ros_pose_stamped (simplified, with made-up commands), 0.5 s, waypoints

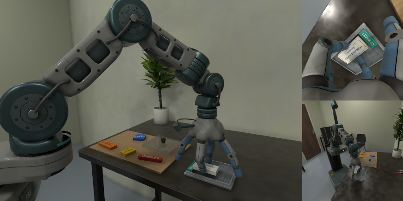R 664 -15 48, 0 -1 -100, 82 57 0, 32, tips 0 -26 157, 97 0 156, 0 25 157, -97 0 156. Camera 313 -456 355, 35 92 -17, 93 -36 -2
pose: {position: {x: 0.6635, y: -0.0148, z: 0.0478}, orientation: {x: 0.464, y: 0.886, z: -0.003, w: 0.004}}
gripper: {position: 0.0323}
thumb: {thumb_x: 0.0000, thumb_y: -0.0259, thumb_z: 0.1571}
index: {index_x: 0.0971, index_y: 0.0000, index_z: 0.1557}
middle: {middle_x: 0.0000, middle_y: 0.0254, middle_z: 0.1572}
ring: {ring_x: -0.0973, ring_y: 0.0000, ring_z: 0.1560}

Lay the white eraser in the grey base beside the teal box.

pose: {position: {x: 0.6638, y: -0.0137, z: 0.0379}, orientation: {x: 0.464, y: 0.886, z: 0.000, w: -0.002}}
gripper: {position: 0.0174}
thumb: {thumb_x: 0.0000, thumb_y: -0.0204, thumb_z: 0.1548}
index: {index_x: 0.0972, index_y: 0.0000, index_z: 0.1556}
middle: {middle_x: 0.0000, middle_y: 0.0159, middle_z: 0.1535}
ring: {ring_x: -0.0978, ring_y: 0.0000, ring_z: 0.1556}
